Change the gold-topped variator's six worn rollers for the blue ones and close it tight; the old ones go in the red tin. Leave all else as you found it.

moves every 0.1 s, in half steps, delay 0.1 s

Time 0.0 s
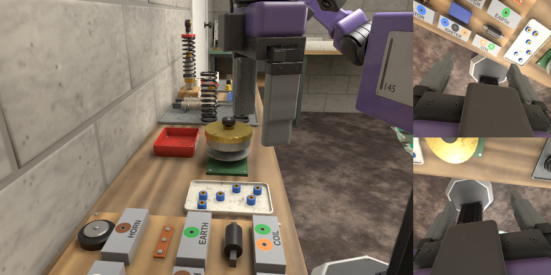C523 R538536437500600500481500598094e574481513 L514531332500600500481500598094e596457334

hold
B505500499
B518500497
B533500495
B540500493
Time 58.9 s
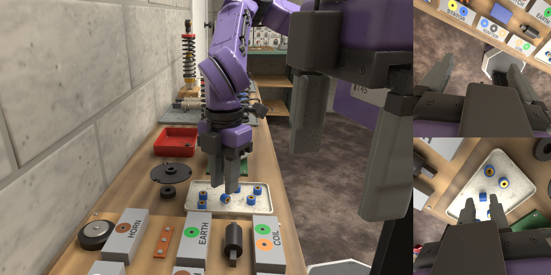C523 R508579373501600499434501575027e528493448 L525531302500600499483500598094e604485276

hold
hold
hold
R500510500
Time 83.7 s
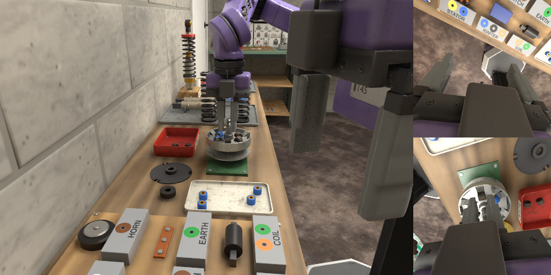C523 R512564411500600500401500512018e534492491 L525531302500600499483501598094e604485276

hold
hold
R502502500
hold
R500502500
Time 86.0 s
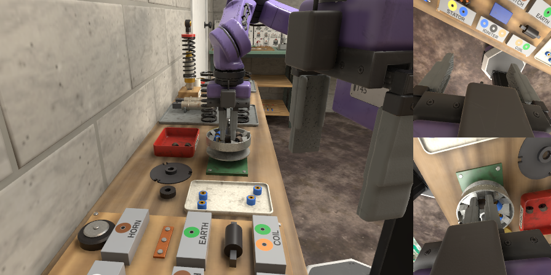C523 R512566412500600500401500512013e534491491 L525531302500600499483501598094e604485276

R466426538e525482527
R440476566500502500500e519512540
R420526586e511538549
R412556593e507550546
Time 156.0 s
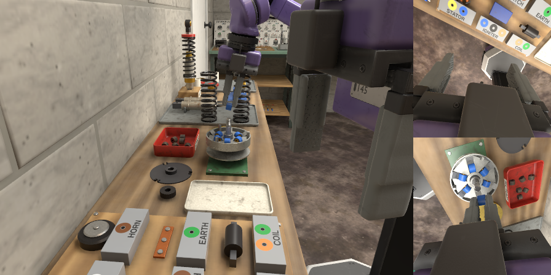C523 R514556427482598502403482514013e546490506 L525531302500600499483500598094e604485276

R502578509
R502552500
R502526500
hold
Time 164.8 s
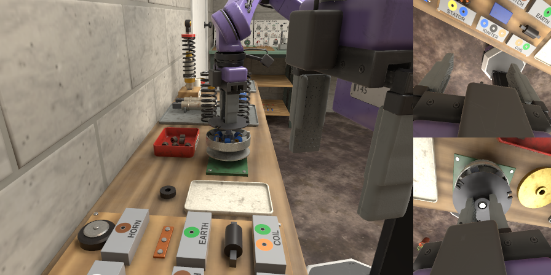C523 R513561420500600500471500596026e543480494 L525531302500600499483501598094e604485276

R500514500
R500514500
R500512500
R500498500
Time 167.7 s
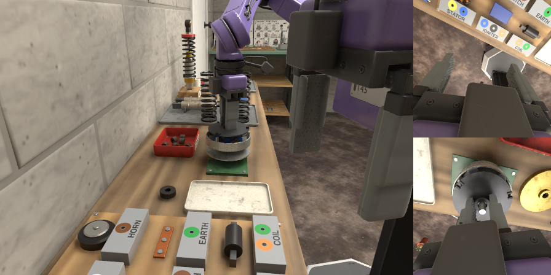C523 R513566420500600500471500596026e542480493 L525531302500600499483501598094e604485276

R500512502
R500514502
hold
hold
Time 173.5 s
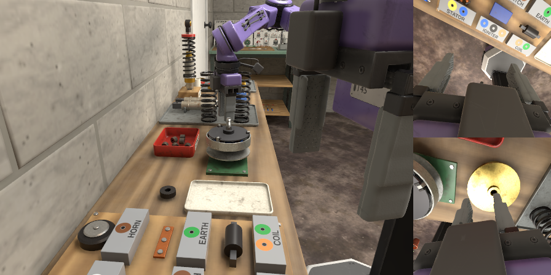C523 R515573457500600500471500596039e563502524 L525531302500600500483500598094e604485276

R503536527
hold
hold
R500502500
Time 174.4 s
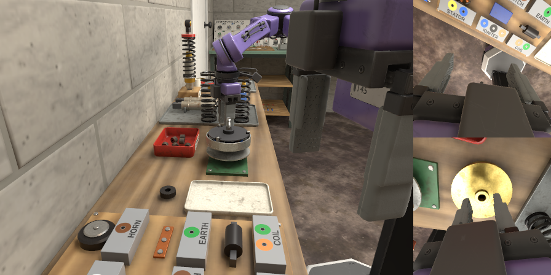C523 R515579460500600501470499596039e565505525 L525531302500600499483501598094e604485276

R500532500
R500524500
R500514498
R500508500
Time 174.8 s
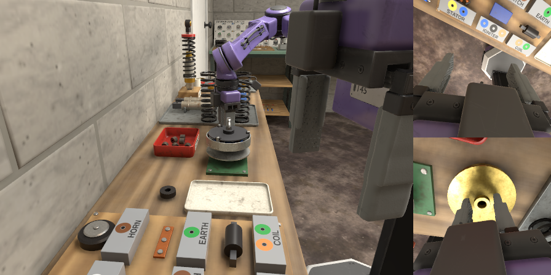C523 R515584460500600501471499596039e563505525 L525531302500600499483501598094e604485276

hold
hold
R502500500500500500461
hold
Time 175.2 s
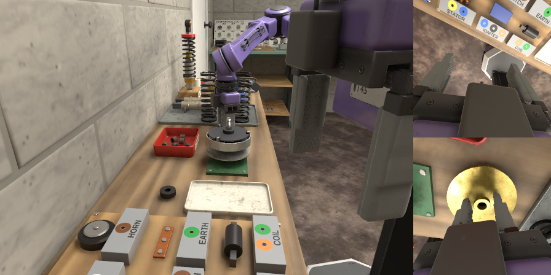C523 R515585461500600501471499596031e563505525 L525531302500600499483501598094e604485276

hold
R500500500
R500494500
R500472500
R499442496
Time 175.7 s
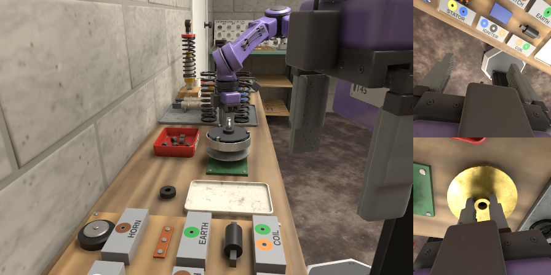C523 R515583461500600501471499596026e564505525 L525531302500600499483501598094e604485276

R498406477
R499384455e486440477
R497380424
R496388397
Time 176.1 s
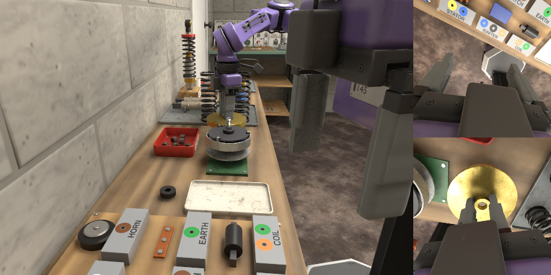C523 R515566454499600501471499596026e562496522 L525531302500600499483501598094e604485276

R495398381
R496404373e452402401
R497410371e457416398
R496424373e461432399
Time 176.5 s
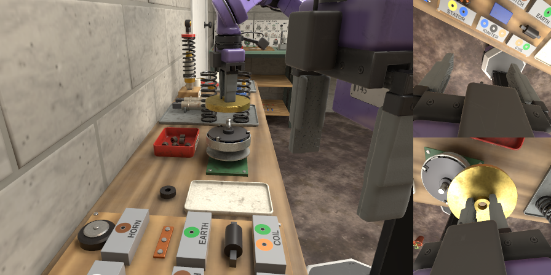C523 R514547431500600502471499596026e554478505 L525531302500600499483501598094e604485276

R497478402
R498536436
R498560471
R498552491
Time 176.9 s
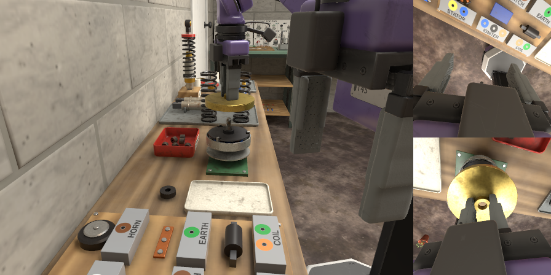C523 R513551420500600501471499596026e548474493 L525531302500600499483501598094e604485276

R498530500
hold
hold
hold
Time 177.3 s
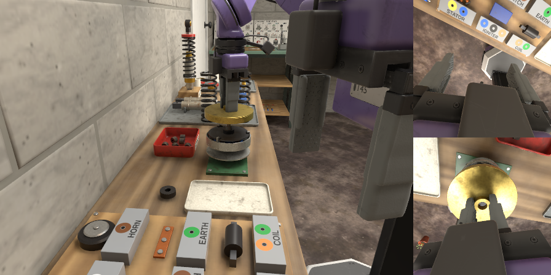C523 R513553420500600501471499596026e547475493 L525531302500600499483501598094e604485276

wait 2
R502502500
R500506500498500500500
R500510500
R500512500
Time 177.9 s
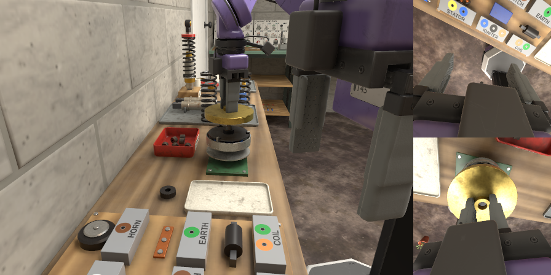C523 R513554420500600500471500596026e546475493 L525531302500600499483501598094e604485276

R500514500
R502514500
R502514500e494510501
R502514500
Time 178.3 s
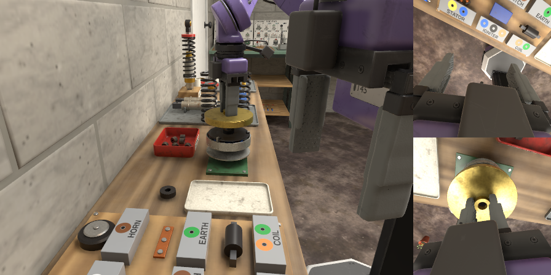C523 R513557420500600500471500596026e546476493 L525531302500600499483501598094e604485276

R500514500
R500512500
R500514500
R500514500
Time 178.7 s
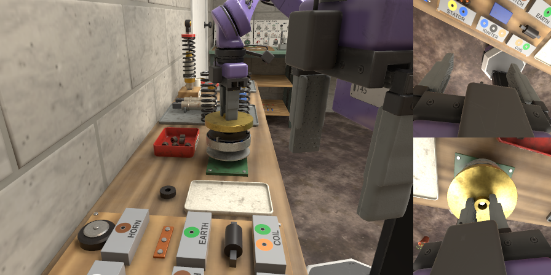C523 R513559420500600500471500596026e545477493 L525531302500600499483501598094e604485276

R500514500
R500512500
R500512500
R500514500
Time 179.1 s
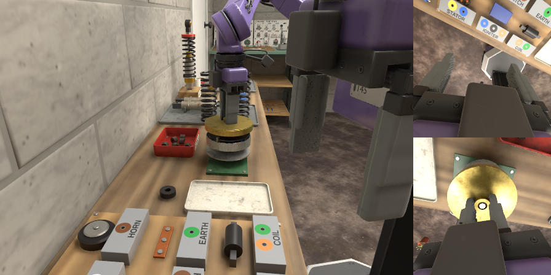C523 R513561420500600500471500596026e544478493 L525531302500600499483501598094e604485276

R500514500
R500514500
R500514500
R500512500
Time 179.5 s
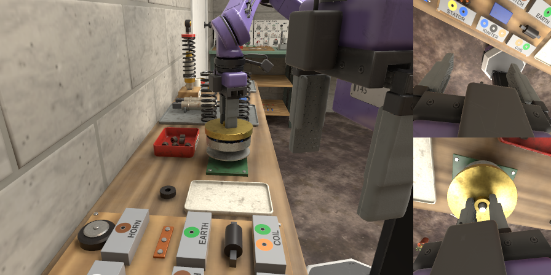C523 R513564420500600500471500596026e543479492 L525531302500600499483501598094e604485276

R500508500
hold
hold
R500502500500500500514
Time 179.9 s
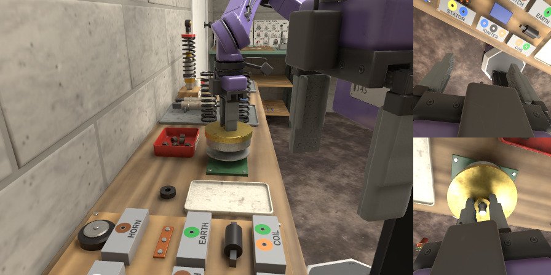C523 R513565420500600500471500596026e543479492 L525531302500600499483501598094e604485276

hold
hold
R500496502
R500474502e509496508
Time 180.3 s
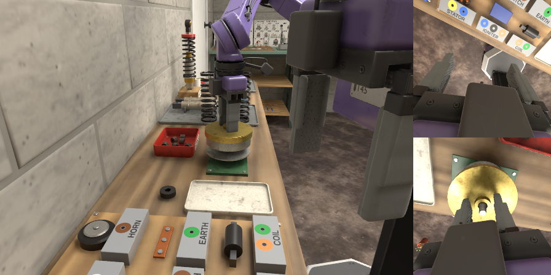C523 R513565420500600500471500596040e543479492 L525531302500600499483501598094e604485276

R496448497500494500500e513490507
R482438478500466500500e498496491
R464452456500434500500e475510471
R445490436500404500500e447534449
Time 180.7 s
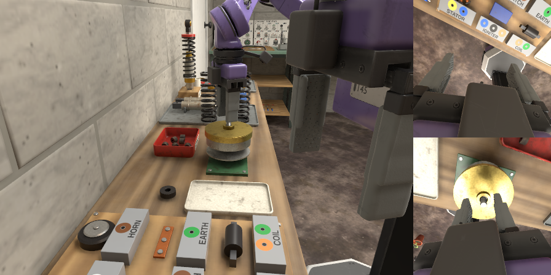C523 R511556417500600500455500589040e543478491 L525531302500600499483501598094e604485276

R435528426500386500506e433554436
R430554421500378500500e428570429
R430562421500376502500e433580426
R430564421500376502500e442586423
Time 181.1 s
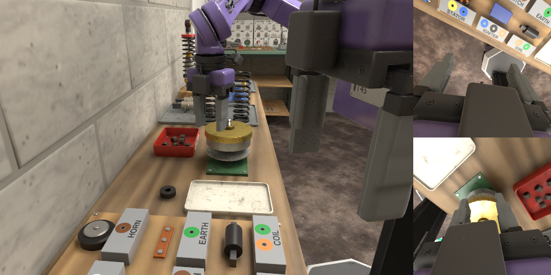C523 R497564402501600500405500531046e531489479 L525531302500600499483501598094e604485276

R430564421498376502500e451588419
R430564419498376502500e460590415
R432564421498378502500e470588413
R439558429500390502500e480584413
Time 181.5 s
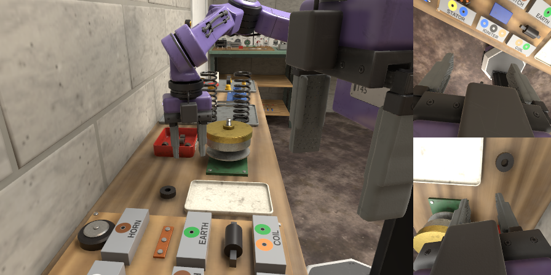C523 R486575389501600500409501459046e523504464 L525531302500600499483501598094e604485276

R449550439500406502500
R462536456500432502500
R475524473497454504500
R486512487497476504500
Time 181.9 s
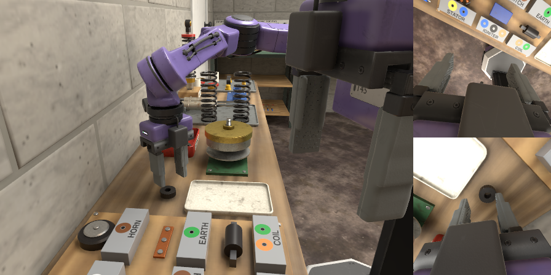C523 R479581381501600500432501427046e522514453 L525531302500600499483501598094e604485276

hold
hold
R498500498500500500500
hold
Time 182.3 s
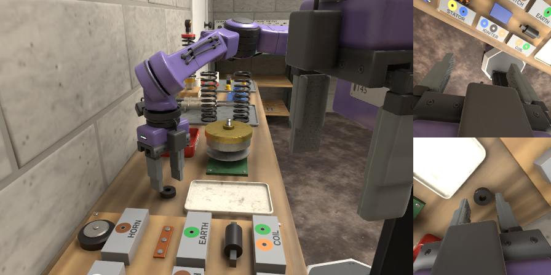C523 R479581381500600500434500425046e522514452 L525531302500600499483501598094e604485276

R500500500
R502502500
R500514500
R500526500
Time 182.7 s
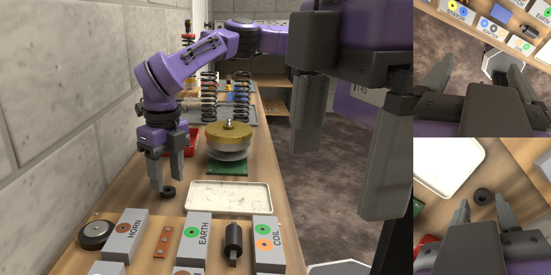C523 R479582381500600500434500425046e522515452 L525531302500600499483501598094e604485276

R500534500
R500532500
R500524500
R500514502
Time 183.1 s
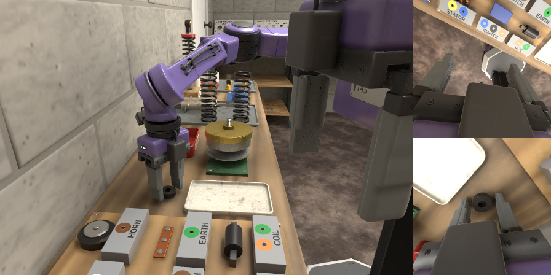C523 R479587381500600500434500425046e522517451 L525531302500600499483501598094e604485276

hold
R500502500
hold
R500500500500500500460
R500500500500500500460
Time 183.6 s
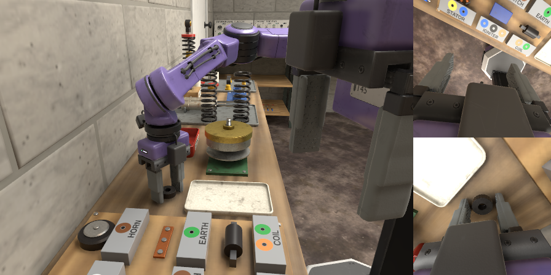C523 R479588381500600500434500425038e522517451 L525531302500600499483501598094e604485276

R500500500500500500463
hold
R500496502
R502474502500498500500
R505446507500492500500e499478516
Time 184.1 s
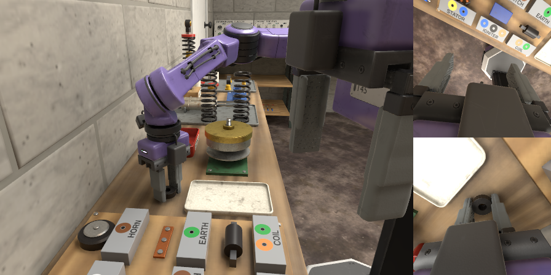C523 R479587381500600500434500425033e522517451 L525531302500600499483501598094e604485276

R524424525500462500500e499470549
R543418549500428500500e499468579
R560424569500400500500e503470600
R568432579500386500500e509484610
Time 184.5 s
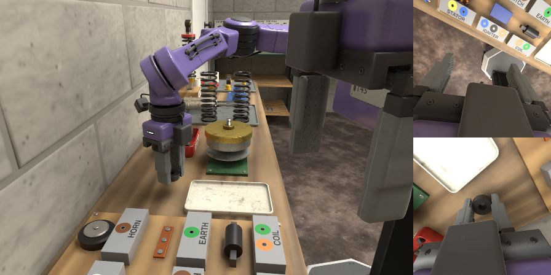C523 R485574388500600499463499407033e522511463 L525531302500600500483500598094e604485276

R574440582502380500500e514492605
R573444584502378498500e519500600
R573446584502378498500e524502594
R573446584502378498500e529506591
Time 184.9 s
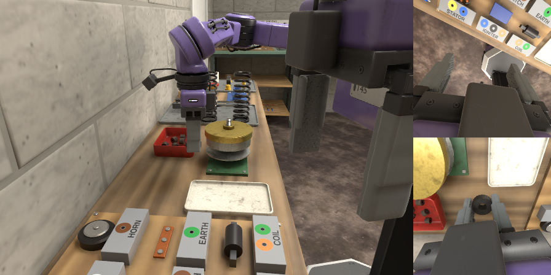C523 R497564402499600500533500405033e525511481 L525531302500600500483500598094e604485276

R574446582502378498500
R572448581502380498500
R563462572502392498500
R554478559502410498500
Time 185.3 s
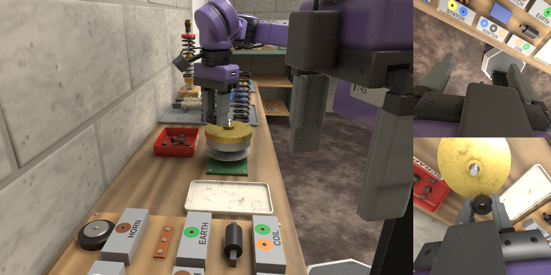C523 R509555415499600500586501449033e531511496 L525531302500600500483500598094e604485276

R535502540500442498500e520522534
R517516520500470498500
hold
R502510500
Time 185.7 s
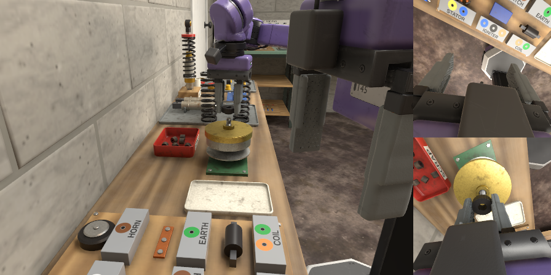C523 R513556420500600500596500472033e534515500 L525531302500600499483501598094e604484276

hold
hold
hold
hold
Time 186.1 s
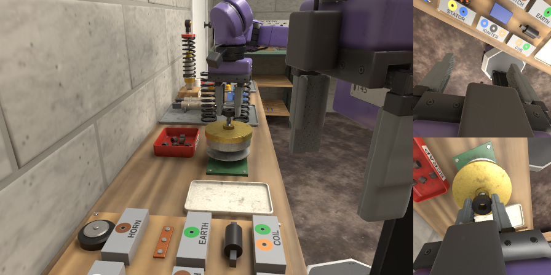C523 R513557420500600500596500473033e534515500 L525531302500600499483501598094e604485276

R500502500
R500506500
R500512500
R500514502
R500514502
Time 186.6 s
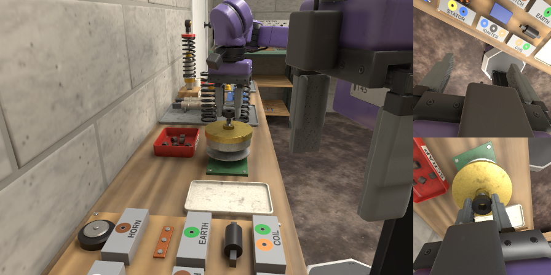C523 R513558420500600500596500473033e534516501 L525531302500600499483501598094e604485276

R500514500
R500514500
hold
hold
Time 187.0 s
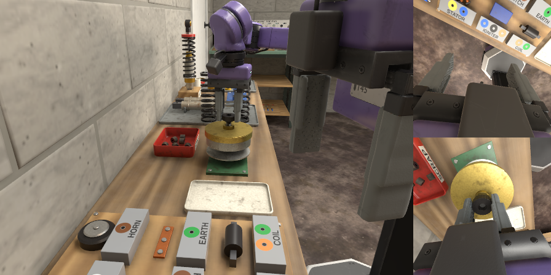C523 R513561420500600500596500473033e534517501 L525531302500600499483501598094e604485276

R500500500
hold
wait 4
R500500502500548502500
R500502502500598502500
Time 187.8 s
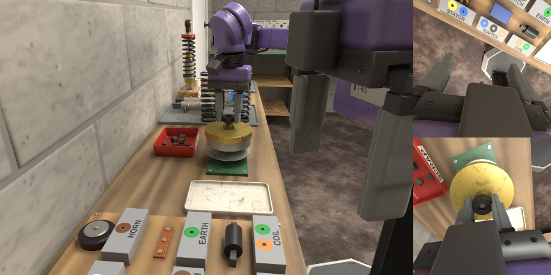C523 R513561420500600500596500472033e534516501 L525531302500600499483501598094e604485276

R500502502500634500500e507466507
R500502502500644500500
R500502502500646500500e504468499
R500502502500646500500
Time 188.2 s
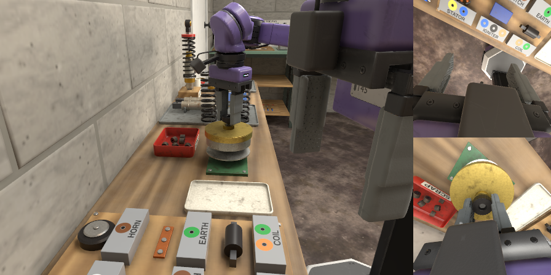C523 R513561420500600500540500408033e535510501 L525531302500600499483500598094e604485276

R500502502500646500500
R500502502500646500500e507462497
R500502500500646500500
R500502500500646500500e505468495
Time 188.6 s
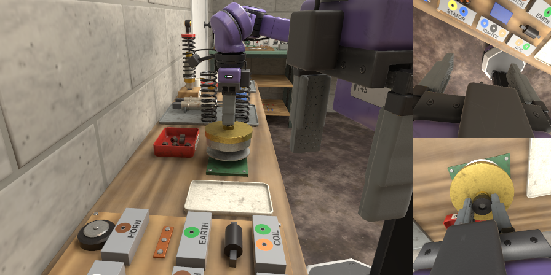C523 R513561420500600500456500410033e536503501 L525531302500600499483500598094e604484276

R500502500500646500500
R500502500500646500500e507466493
R500502500500646500500
R500502500500646500500e509464494
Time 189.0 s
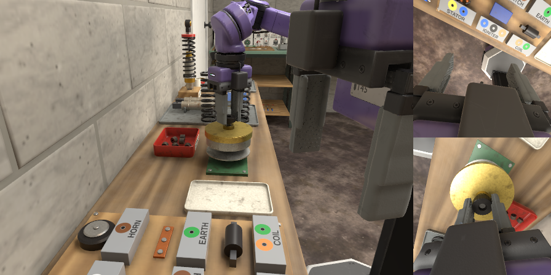C523 R513561420500600500406500466033e537497500 L525531302500600499483501598094e604485276

R500502500500646500500
R500502502500646500500e510462490
R500502502500646500500
R500502502500646500500e515458487
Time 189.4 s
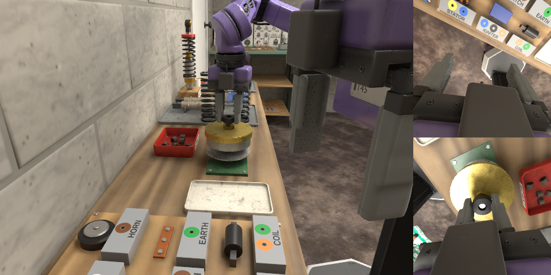C523 R513561420500600500413500550033e539490498 L525531302500600499483501598094e604484276

R500502502500646500500
R500502502498646500500e518456483
R500502502500646500500
R500502502500646500500e519452477
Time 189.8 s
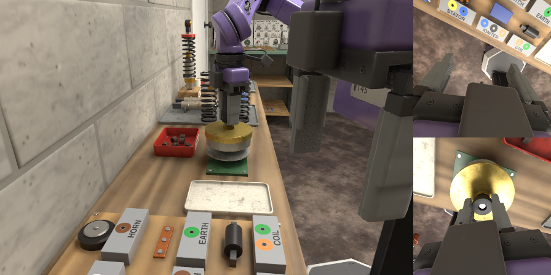C523 R513561420500600500483500598033e542481495 L525531302500600499483500598094e604485276

R500502502500646500500
R500502502500646500500e522450470
R500502502500646500500
R500502502500638500500e528450463
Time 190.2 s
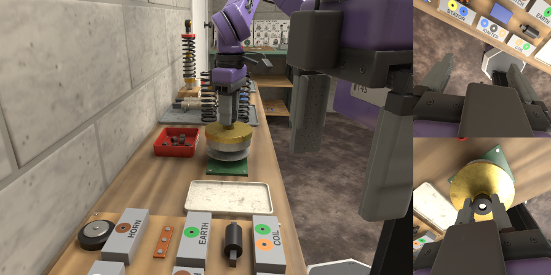C523 R513561420500600500564500577033e546472489 L525531302500600499483500598094e604484276

R500502502500598500500
R500502502500552500500
hold
hold
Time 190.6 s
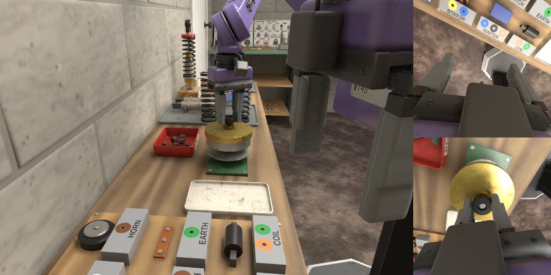C523 R513561420500600500595500532033e549468486 L525531302500600500483500598094e604485276

hold
R500500502500500500500
hold
hold
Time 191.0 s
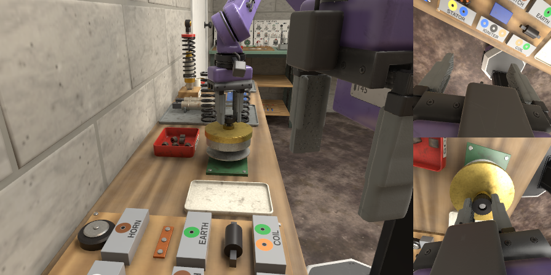C523 R513561420500600500595500531033e549467486 L525531302500600499483500598094e604485276

hold
R500500502500448500511
R500502502500398500500e477540534
R500502500500362500500
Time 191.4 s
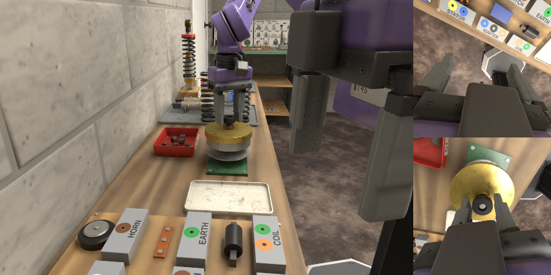C523 R513561420500600500585500553044e548470488 L525531302500600500483500598094e604485276

R500502500500352500500e471560543
R500500500500352502500
R500500500500352500500e477556534
R500500500500352500500
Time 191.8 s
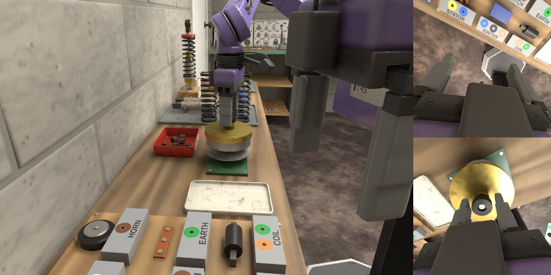C523 R513561420500600500513500599044e543480494 L525531302500600499483500598094e604485276

R500500500500352500500e479554524
R500500500500352500500
R500500500500352500500e482552519
R500500500500350500500
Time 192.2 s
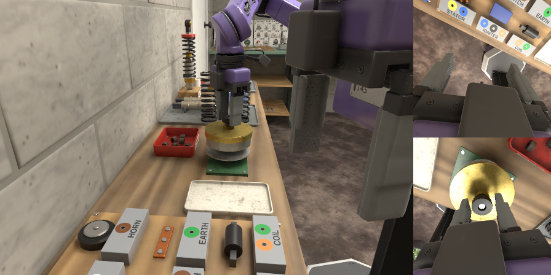C523 R513561420500600500431500573044e540488498 L525531302500600499483501598094e604485276

R500500502500350500500e486546511
R500500500500352500500
R500500500500352500500e488544510
R500500500500352500500
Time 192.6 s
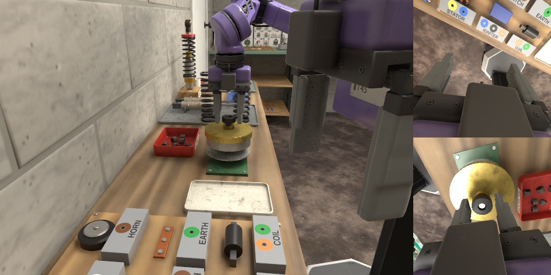C523 R513561420501600500402501481044e538496500 L525531302500600499483501598094e604484276

R500500500500352500500e490542508
R500500500500352500500
R500500500500352500500e493540507
R500500500500352502500
